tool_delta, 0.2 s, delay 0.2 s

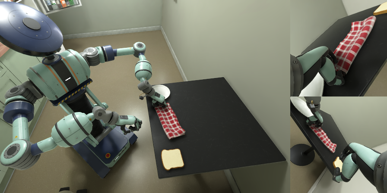R -93 674 352, 24 92 -29, 93 -14 34, 18, tips 17 24 107, 17 70 108, 6 44 75, -10 40 66. L 66 828 624, 5 100 -2, -97 6 24, 17, tips 17 -24 106, 17 -69 107, 6 -43 74, -10 -40 66. Camera 826, -4 75 66, 100 5 0

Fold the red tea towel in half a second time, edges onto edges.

R500500501500500500501t500500501i499501500m500500500r500500499 L498499503499500499499t500498499i501502499m500500498r500499498
